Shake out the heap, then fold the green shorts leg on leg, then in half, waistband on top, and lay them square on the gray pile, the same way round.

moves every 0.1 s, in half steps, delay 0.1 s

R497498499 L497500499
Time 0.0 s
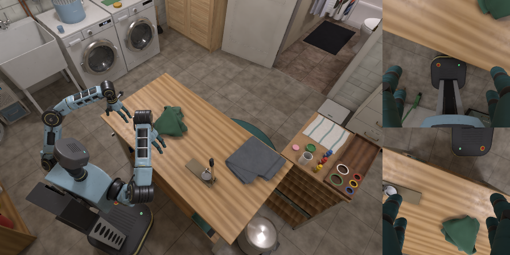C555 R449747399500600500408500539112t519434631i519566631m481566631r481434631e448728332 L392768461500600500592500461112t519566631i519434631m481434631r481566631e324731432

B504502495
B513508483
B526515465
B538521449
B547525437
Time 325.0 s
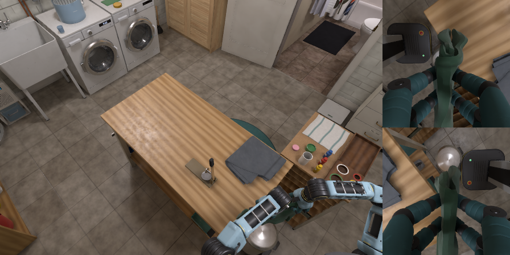C555 R619766330499600504519504402004t519493630i519513631m481512632r481492632e695724323 L580766323499600504478496597004t518507630i519487632m481488632r481507631e521710272

hold
hold
hold
hold
B499502498
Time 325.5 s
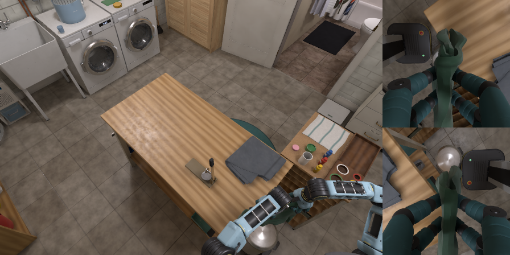C555 R619766330499600504519504402004t519493630i519513631m481512632r481492632e695724323 L580766323499600503478496597004t518507630i519487632m481488632r481507631e521710272

B497504496
B497505495
B498504497
B501498502
hold
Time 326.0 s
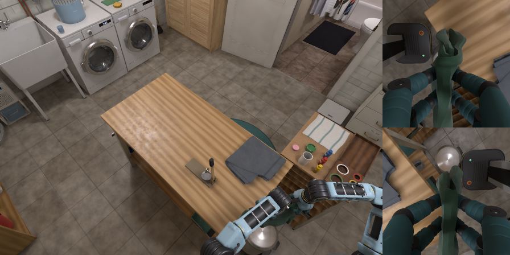C555 R619766328500600504518504402004t519493630i519513631m481512632r481492632e694724321 L580766321499600504479496598004t518507630i519487632m481488632r481507631e521710272

hold
hold
hold
hold
hold
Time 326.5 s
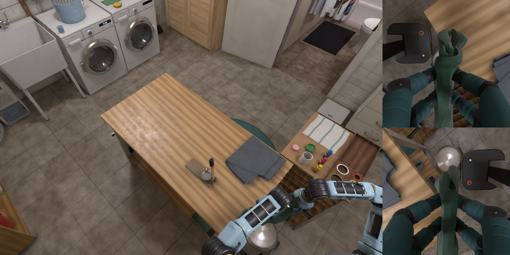C555 R619766330499600503518504402004t519493630i519513631m481512632r481492632e695724322 L581766322499600503478496598004t518507630i519487632m481488632r481507631e521710272

hold
hold
hold
hold
hold
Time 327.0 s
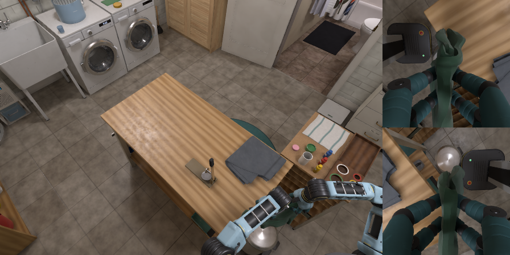C555 R619766330499600503518504402004t519493630i519513631m481512632r481492632e695724322 L580766322499600503478496598004t518507630i519487632m481488632r481507631e521710272

hold
hold
hold
hold
hold
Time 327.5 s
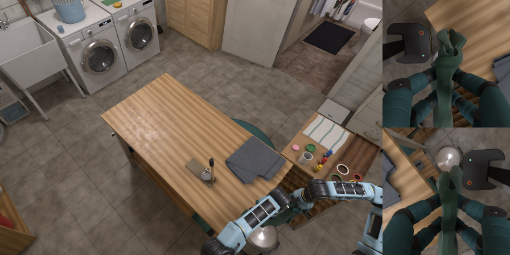C555 R619766330499600504518504402004t519493630i519513631m481512632r481492632e695724322 L580766322499600503478496598004t518507630i519487632m481488632r481507631e521710272

hold
hold
hold
hold
hold
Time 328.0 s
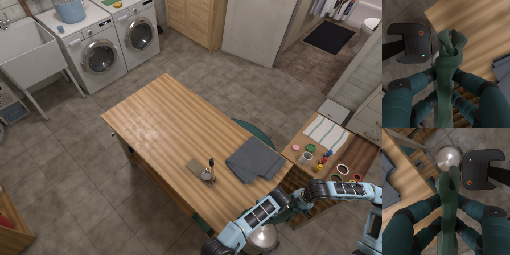C555 R619766330499600504518504402004t519493630i519513631m481512632r481492632e695724322 L580766322499600503478496598004t518507630i519487632m481488632r481507631e521710272

hold
hold
hold
hold
hold
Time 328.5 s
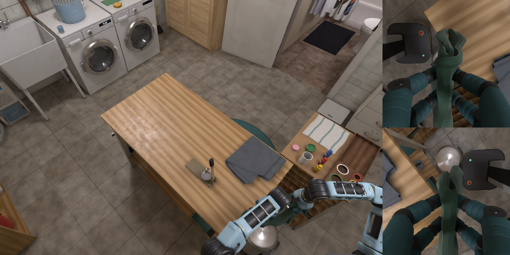C555 R619766329499600504518504402004t519493630i519513631m481512632r481492632e695724322 L580766322499600503478496598004t518507630i519487632m481488632r481507631e521710272

hold
hold
hold
hold
hold
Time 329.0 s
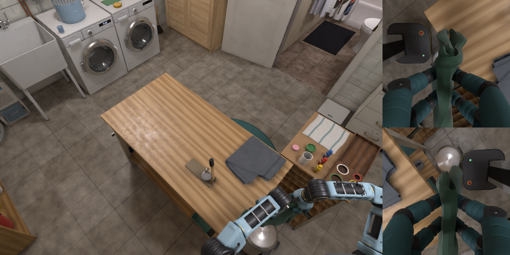C555 R619766330499600504518504402004t519493630i519513631m481512632r481492632e695724322 L580766322499600503478496598004t518507630i519487632m481488632r481507631e521710272

hold
hold
hold
hold
hold
hold
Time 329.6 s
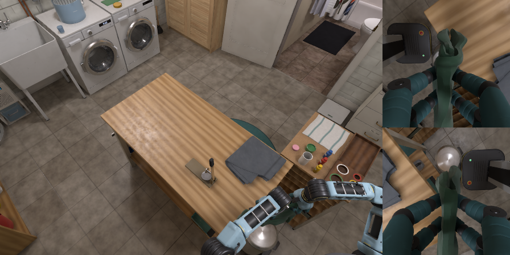C555 R619766330499600504518504402004t519493630i519513631m481512632r481492632e695724322 L580766322499600503478496598004t518507630i519487632m481488632r481507631e521710272

B494500501
B482498502
B466496504
B452494506
B445494508
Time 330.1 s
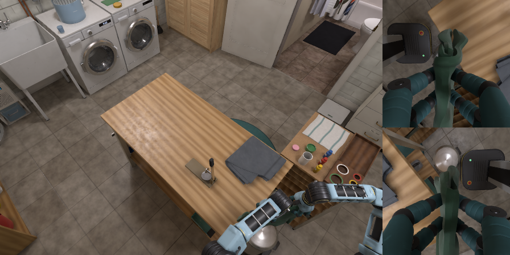C555 R620766325500600503519503402004t519493630i519513631m481512632r481492632e696724316 L581766317500600503478497597004t518507630i519487632m481488632r481507631e523710265

B446494508
B453495506
B466496504
B483498502
B495495504
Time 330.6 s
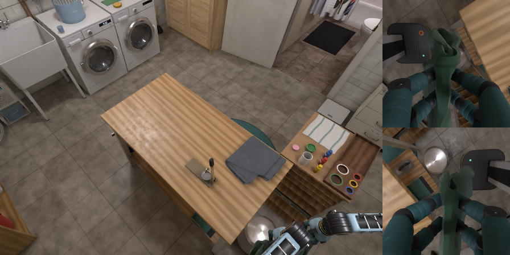C555 R628765298499600504521504402004t519493630i519513631m481512632r481492632e703724294 L589765290499600504476496597004t518507630i519487632m481488632r481507631e531711240

B499486508
B498473516
B497461522
B496451528
B495444532
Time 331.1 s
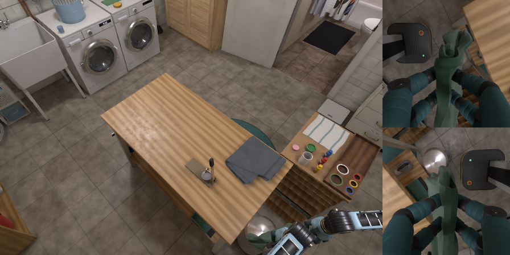C555 R634766301499600504526504403004t520493630i519513631m481512632r481492632e713725300 L596766290499600503471497596004t518507630i519487632m481488632r481507631e544710235

B494439536
B494436538
B495435538
B495438536
B495443533
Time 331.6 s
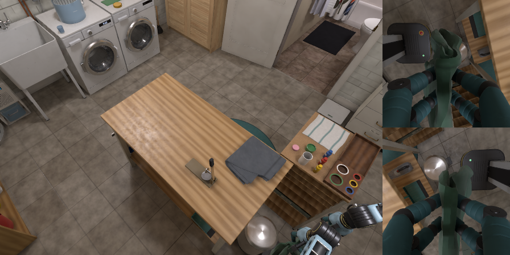C555 R652766306499600503537504407004t520493630i519513631m481512632r481492632e727724313 L615766291499600503460496592004t518507630i519487632m481488632r481507631e567711231

B496450529
B497460523
B497471517
B498483510
R495498494 B500491505
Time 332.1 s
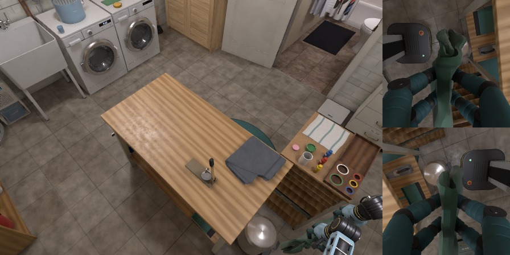C555 R666766313498600503546504411004t520493630i519513631m481512632r481492632e740724326 L631766294498600503451496587004t518507630i519487632m481488632r481507631e588711229

B503489505
B507478511
B511464519
B515452525
B517444528
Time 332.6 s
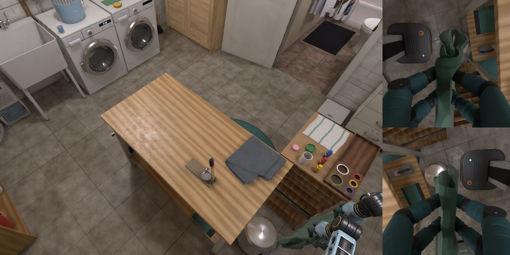C555 R668766317499600504549504413004t520493630i519513631m481512632r481492632e744725335 L634766297499600504448496585004t518507630i519487632m481488632r481507631e595710232

B519440531
B520439531
B519442531
B517448527
B514456523
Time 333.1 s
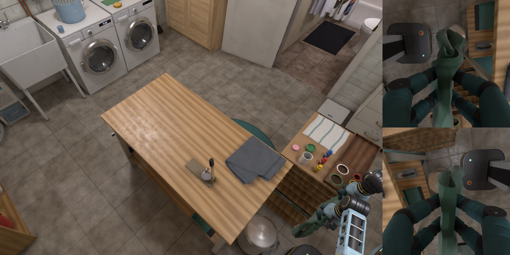C555 R681766341498600503559503419004t520493630i519513631m481512632r481492632e753724368 L649766317498600503439497579004t518507630i519487632m481488632r481507631e619710248

B510467517
B506480510
hold
hold
hold
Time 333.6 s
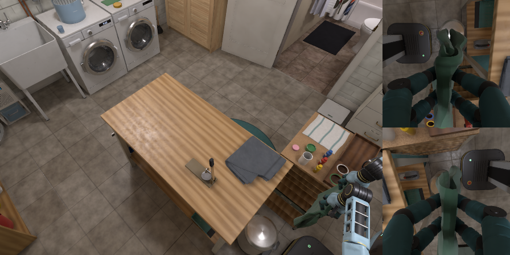C555 R685766349498600503562504422004t520493630i519513631m481512632r481492632e755724377 L654766325498600503435496576004t518507630i519487632m481488632r481507631e625711252

hold
hold
hold
hold
hold
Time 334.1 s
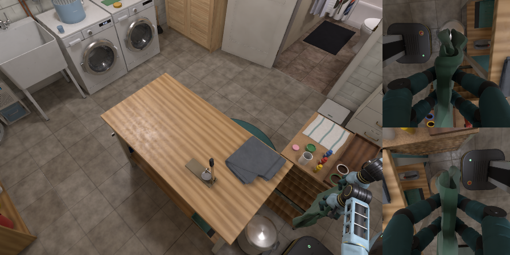C555 R685766349498600503562504422004t520493630i519513631m481512632r481492632e755724377 L654766325498600503435496576004t518507630i519487632m481488632r481507631e625710253

hold
hold
hold
hold
R498500505 L499500503
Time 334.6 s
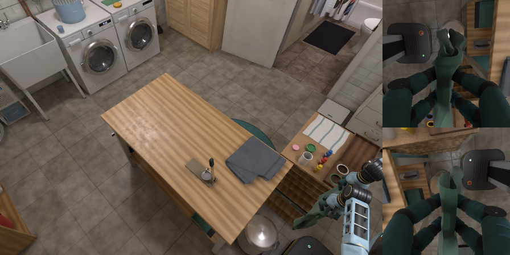C555 R685766349498600503562504422004t520493630i519513631m481512632r481492632e755724377 L654766324498600503435496576004t518507630i519487632m481488632r481507631e625710252

R495500509 L495500509501498502500
R489500518503498501500 L490500518
R486500526503498503500 L486500526503498503500
R480500538503496503500 L483500534503498503500
R477500546504496505500 L479500540504496505500
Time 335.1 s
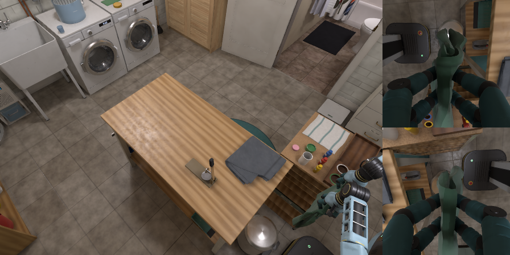C555 R683766352497600504562505422004t520493630i519513631m481512632r481492632e754726378 L652766328497600503435495576004t518507630i519487632m481488632r481507631e625711255

R469500553504496505500 L474500549504496505500
R466500561507496506500e490506502 L470500555507494506500
R464500565507494506500e487506501 L466500560507494506500
R463500568507494506500e485504500 L466500561507494506500
R462500566507494506500 L465502562507496506500
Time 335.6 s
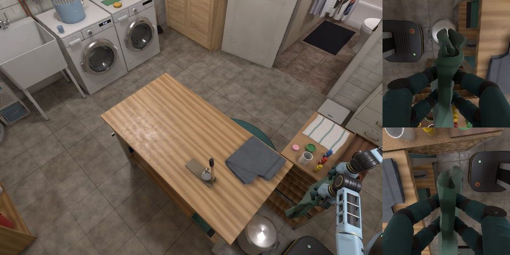C555 R677767363495600506564508424004t520493630i519513631m481512632r481492632e753727379 L647766338494600506433492574004t518507630i519487632m481488632r481507631e626712261

R463500568508494507500 L466502561507496506500
R463500568510494507500 L465502562508496507500
R463500568510494507500 L466500561508494507500
R462500566 L466500561508494507500
R462500566507496506500 L466500561508494507500
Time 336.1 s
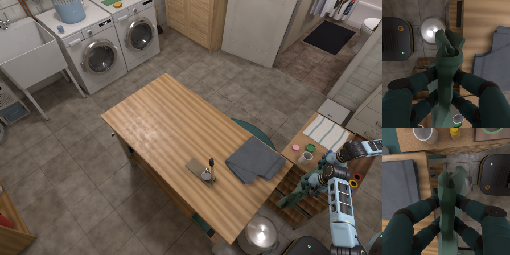C555 R669767378491599510567514427004t520493630i519513631m481512632r481492632e748729379 L639767351490599509431487571004t518507630i519487632m481488632r481507631e629714271

R465500562507496506500e472506495 L468500556507496506500
R468500556508496507500e478504495 L470500551507496506500
R473500547507496506500e480502494 L475500542
R479498536507496506500 L481500535506496504500
R484498527 L486498526
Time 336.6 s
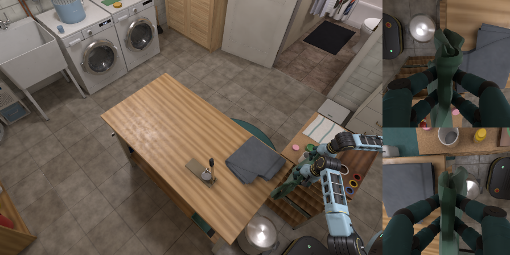C555 R661767391487598513568518429004t520493630i519513631m481512632r481492632e743730378 L632767364487598513429482568004t518507630i519487632m481488632r481507631e633718281

R489498520 L490498518503498503500
R494498511 L493498510
hold
hold
hold
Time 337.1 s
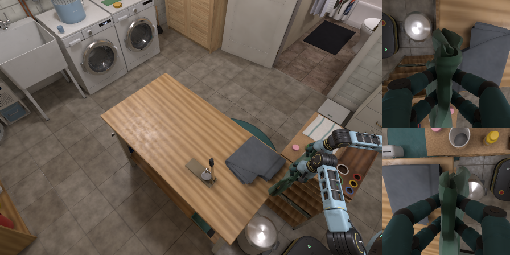C555 R659768395486598515568520430004t520493630i519513631m481512632r481492632e741731378 L631768367486598514429480568004t518507630i519487632m481489632r481507631e634720283

hold
hold
hold
hold
hold
hold
hold
R501498497
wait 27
B501500500
B502500500
B503500500
hold
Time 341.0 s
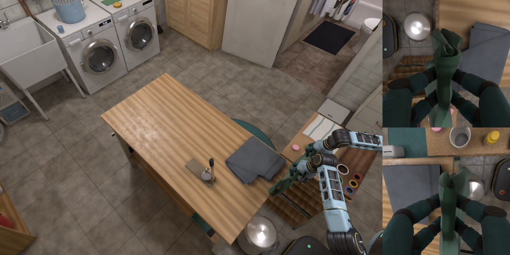C555 R659768395486598515568521430004t520493630i519513631m481512632r481492632e741731378 L630767368485598514429480567004t518507630i519487632m481489632r481507631e633720283

hold
B501500500
B502500501
B503500501
B503499500
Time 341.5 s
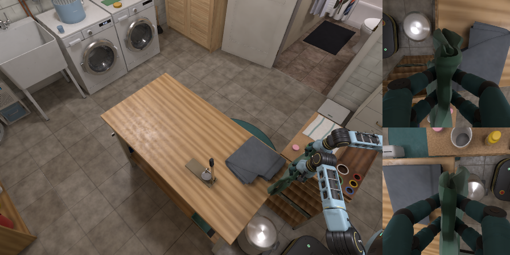C555 R658767396486598515568521430004t520493630i519513631m481512632r481492632e740731379 L630767368485598514429479567004t518507630i519487632m481489632r481507631e633720284

B504499500
B505500501
B505500501
B505500500
B505499500
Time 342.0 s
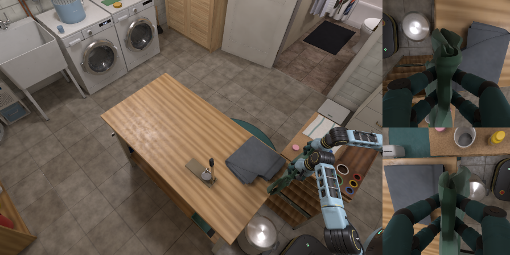C555 R656768398486598515569521430004t520493630i519513631m481512632r481492632e739731381 L628768370485598514429480567004t518507630i519487632m481489632r481507631e631720285

B505500501
B505499501
B506500501
B506499501
B505500501
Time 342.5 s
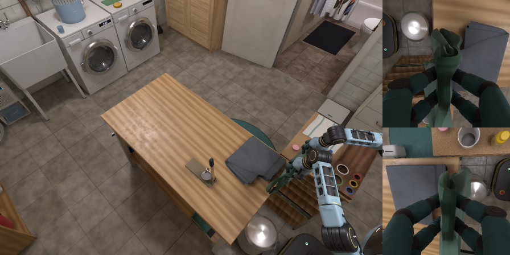C555 R655768400486598515569521430004t520493630i519513631m481512632r481492632e737731383 L627767372485598514429480567004t518507630i519487632m481489632r481507631e630720287

B499500500
hold
hold
hold
hold
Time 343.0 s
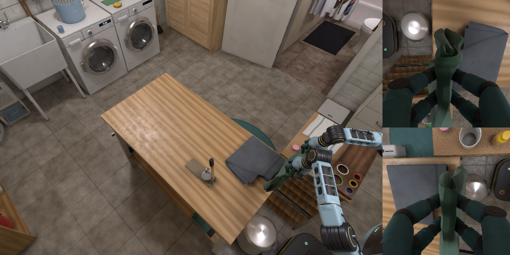C555 R654767400485598515569521430004t520493630i519513631m481512632r481492632e737731383 L626767372485598514429479567004t518507630i519487632m481489632r481507631e630719287

hold
hold
hold
hold
hold
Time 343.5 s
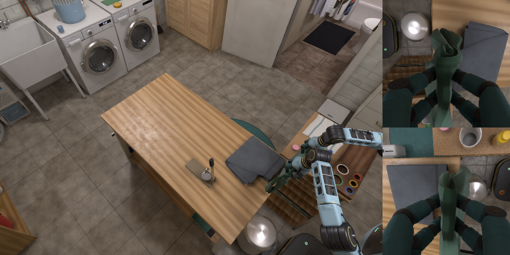C555 R654768400486598515569520430004t520493630i519513631m481512632r481492632e737731383 L626768372485598514429480567004t518507630i519487632m481489632r481507631e630719287

hold
hold
hold
hold
hold
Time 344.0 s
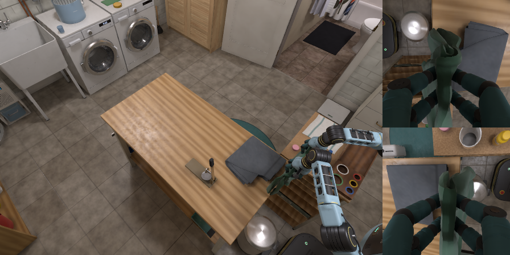C555 R654768400486598515569520430004t520493630i519513631m481512632r481492632e737731383 L626768372485598514429480567004t518507630i519487632m481489632r481507631e630720287

hold
B498500500
B496500500
B495500499
B495501499
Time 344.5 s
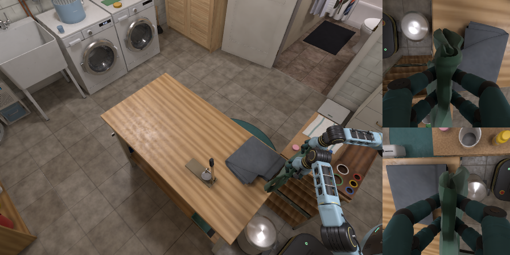C555 R654768400486598515569520430004t520493630i519513631m481512632r481492632e737731383 L626768372485598514429480567004t518507630i519487632m481489632r481507631e630720287

B501500500
hold
hold
hold
hold
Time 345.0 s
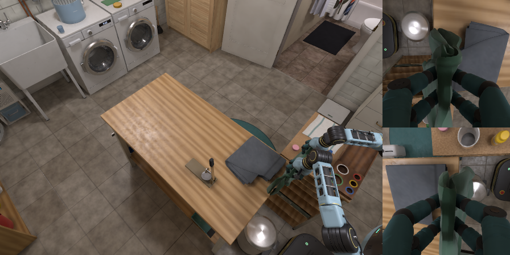C555 R654768400486598514569520430004t520493630i519513631m481512632r481492632e737731382 L626768372486598514429480567004t518507630i519487632m481489632r481507631e630720287

hold
L502498495
hold
hold
hold
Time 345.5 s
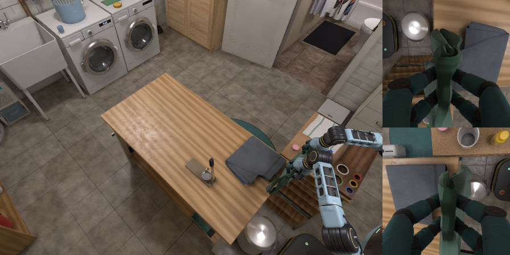C555 R655768399486598515569521430004t520493630i519513631m481512632r481492632e737731382 L627768371485598514429480567004t518507630i519487632m481489632r481507631e630720287

hold
hold
hold
hold
hold
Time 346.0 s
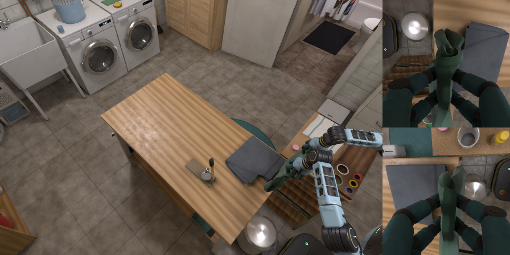C555 R655768399486598515569521430004t520493630i519513631m481512632r481492632e737731382 L627768371485598514429480567004t518507630i519487632m481489632r481507631e630720287

hold
hold
hold
hold
hold
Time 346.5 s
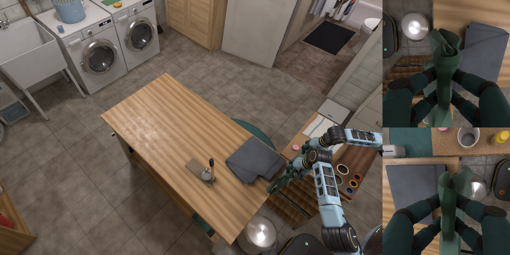C555 R655768399486598515569521430004t520493630i519513631m481512632r481492632e737731382 L627768371485598514429480567004t518507630i519487632m481489632r481507631e630720287

hold
hold
hold
hold
hold
